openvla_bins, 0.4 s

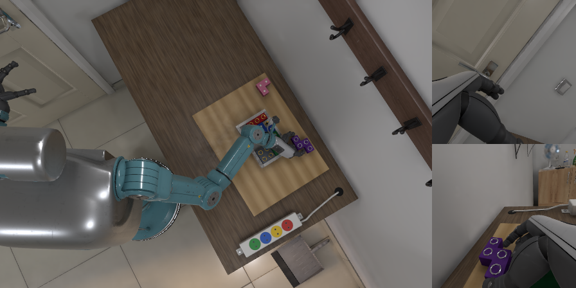R 325 -5 1348, 67 -26 69, 49 86 -15, 42, tips 15 8 124, 15 86 125, 7 44 74. L -670 -229 1174, 78 -58 23, 61 79 -7, 96, tips 15 12 123, 21 -106 124, 4 -106 125. Camera 1371, -1 -16 -99

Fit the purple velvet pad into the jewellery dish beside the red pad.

128 129 132 128 128 128 114 128 128 128 128 128 128 128 128 128 128 128 128 128 128 128 255 128 128 128 128 128 128 128 128 128
